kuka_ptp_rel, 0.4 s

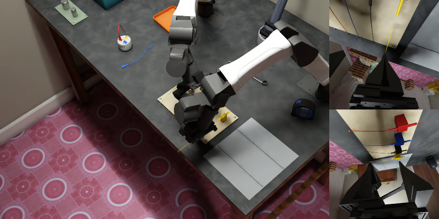R joints 39 46 49 60 63 -45, 440 75 893, 0 58 -81, -100 0 0, 75. L joints 15 36 74 51 83 18, 501 148 850, 28 -19 -94, -1 98 -21, 1. Camera 947 675 1933, -32 -50 -81, -77 63 -9

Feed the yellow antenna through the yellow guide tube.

L: PTP_REL {A1 0.23, A2 -1.45, A3 2.90, A4 -1.56, A5 0.00, A6 0.34}
L: GRIP(0.3)
